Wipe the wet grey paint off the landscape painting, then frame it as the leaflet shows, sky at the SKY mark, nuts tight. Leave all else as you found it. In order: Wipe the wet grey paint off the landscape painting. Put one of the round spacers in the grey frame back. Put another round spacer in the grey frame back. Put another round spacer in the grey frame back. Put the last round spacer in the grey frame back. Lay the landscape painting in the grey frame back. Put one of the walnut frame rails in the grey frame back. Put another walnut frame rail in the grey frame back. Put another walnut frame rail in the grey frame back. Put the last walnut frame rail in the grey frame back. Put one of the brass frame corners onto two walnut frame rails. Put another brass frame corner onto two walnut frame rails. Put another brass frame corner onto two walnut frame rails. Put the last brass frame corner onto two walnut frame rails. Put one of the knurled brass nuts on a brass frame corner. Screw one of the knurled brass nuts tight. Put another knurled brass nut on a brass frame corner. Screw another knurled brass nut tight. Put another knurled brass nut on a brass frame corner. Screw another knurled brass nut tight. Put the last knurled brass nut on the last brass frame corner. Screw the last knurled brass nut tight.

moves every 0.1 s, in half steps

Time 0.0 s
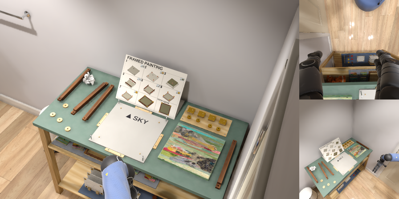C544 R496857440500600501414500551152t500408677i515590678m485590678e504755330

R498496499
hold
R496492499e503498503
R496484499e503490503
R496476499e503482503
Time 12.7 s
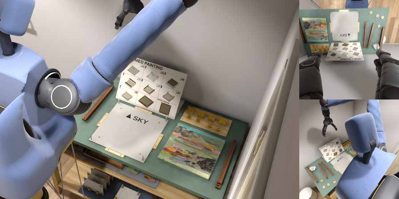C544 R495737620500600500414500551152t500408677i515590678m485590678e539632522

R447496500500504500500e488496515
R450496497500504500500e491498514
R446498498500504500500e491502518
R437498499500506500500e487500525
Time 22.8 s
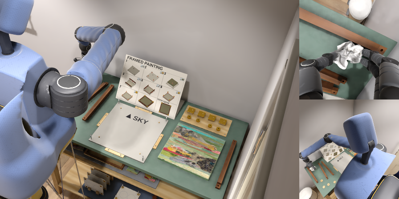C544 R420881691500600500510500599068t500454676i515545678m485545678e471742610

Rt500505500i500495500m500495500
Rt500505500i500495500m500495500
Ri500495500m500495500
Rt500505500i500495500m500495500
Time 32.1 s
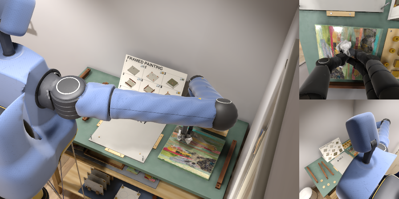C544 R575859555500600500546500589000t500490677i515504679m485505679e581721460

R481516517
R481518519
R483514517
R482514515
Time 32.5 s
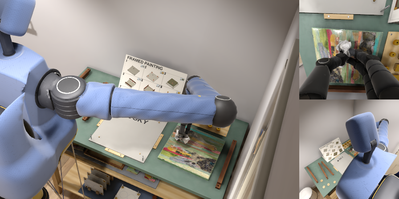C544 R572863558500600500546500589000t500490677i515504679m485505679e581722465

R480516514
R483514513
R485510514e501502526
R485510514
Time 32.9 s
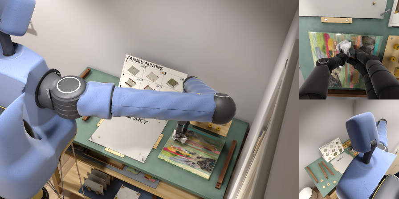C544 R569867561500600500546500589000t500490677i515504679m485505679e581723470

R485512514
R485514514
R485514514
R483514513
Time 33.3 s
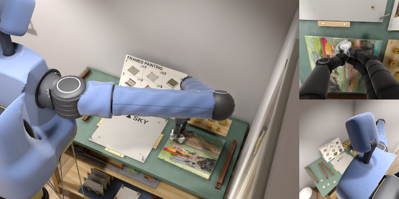C544 R567870564500600500546500589000t500490677i515504679m485505679e581724475

R485512512
R485512514
R485514514
R483516513
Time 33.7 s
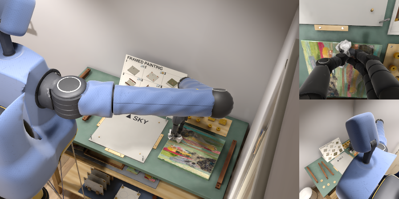C544 R564873567500600500546500589000t500490677i515504679m485505679e581726480

R486516510
R489520507e499508521
R492526504
R496526501
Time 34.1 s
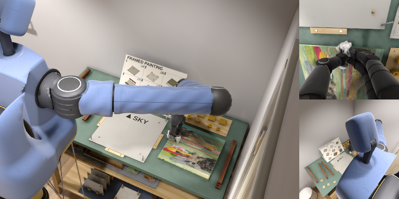C544 R562879569500600500546500589000t500490677i515504679m485505679e581728484

R499522504
R508510518
R518506534
R530506553e495508551
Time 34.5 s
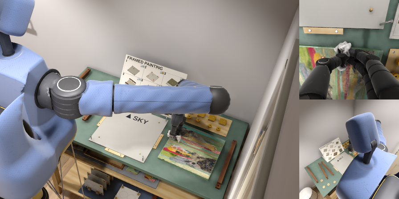C544 R564881573500600500546500589000t500490677i515503678m485504679e580729488

R536506566e493502561
R540506572
R539504569
R534506561
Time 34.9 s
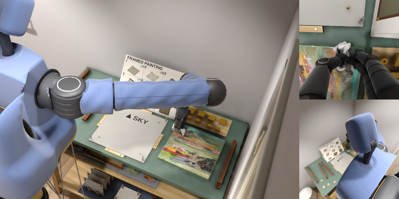C544 R572881587499600500546501589000t500490677i515503678m485504678e579730500

R525506543
R504504506
R487504470e503498484
R475506440e508498460
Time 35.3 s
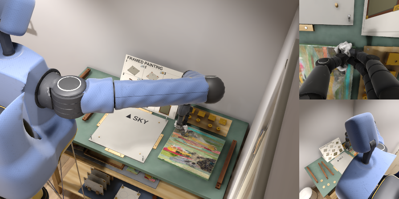C544 R574881591499600500546500589000t500490677i515503678m485504679e578730502

R467506425
R464504417
R463504419
R467506431
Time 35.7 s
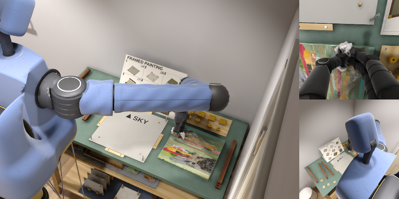C544 R568881575500600501546499589000t500490677i515503678m485504679e580729489

R476504447e502520454
R496504482e499522485
R517504517
R534504548
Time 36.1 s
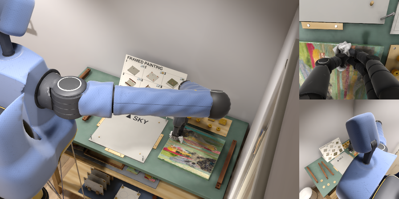C544 R567881571500600501546500589000t500490677i515503678m485504679e581731484

R542506562
R547506565
R546504563e492508565
R540504555e492506559
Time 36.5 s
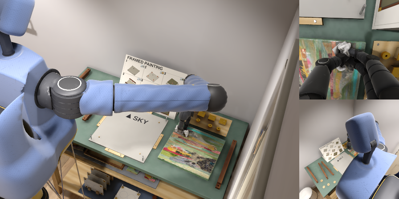C544 R576881584499600500546501589000t500490677i515503678m485504678e579732495

R532506541e492506546
R511504506
R492504469
R476504436
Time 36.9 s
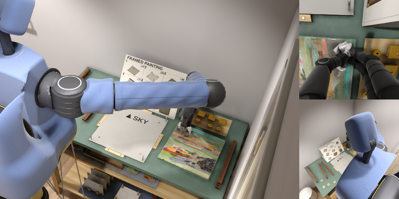C544 R580881587500600500546500589000t500490677i515503678m485504679e579732498

R469504419
R469504415
R469504419e505496438
R472504430
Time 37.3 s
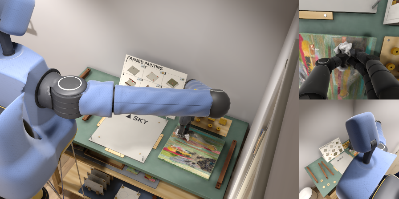C544 R574881572500600501546499589000t500490677i515503678m485504679e581731483

R479504446
R498504482
R517504519
R535504546
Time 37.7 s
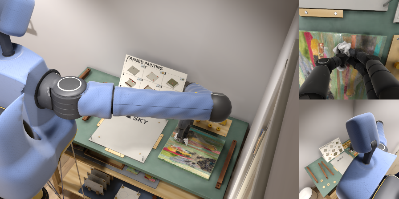C544 R574881567500600501546500589000t500490677i515503678m485504678e581731480

R544504560e496506564
R547506564
R547506564
R540504555
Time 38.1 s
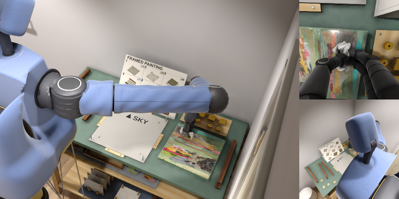C544 R584881580499600500546500589000t500490677i515503678m485504678e580732492

R531504539
R509504503
R490504469e503502480
R475504438e506496453
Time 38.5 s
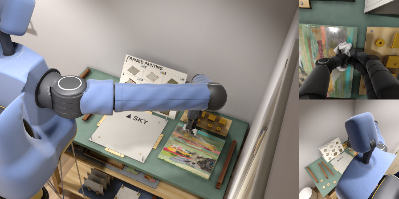C544 R587881583500600500546500589000t500490677i515503678m485504679e580732494

R471504422e506498441
R469504415e505500432
R467504418e503502437
R470504430
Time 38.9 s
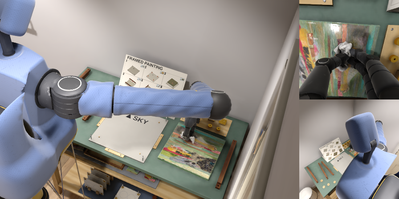C544 R582881568500600501546499589000t500490677i515503678m485504679e581730480

R478504448
R498504482
R512504515
R512504521
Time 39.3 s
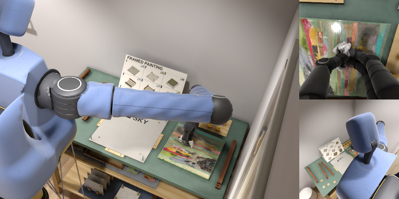C544 R581881563500600500546500589000t500490677i515503678m485504678e581731476

R505504510
R500504500
hold
R501504503
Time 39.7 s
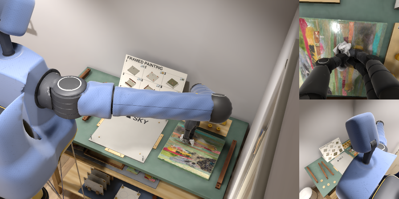C544 R582881565500600500546500589000t500490677i515503678m485504678e581731477

R517504525
R532504552e498506561
R540506567e496506577
R542506568
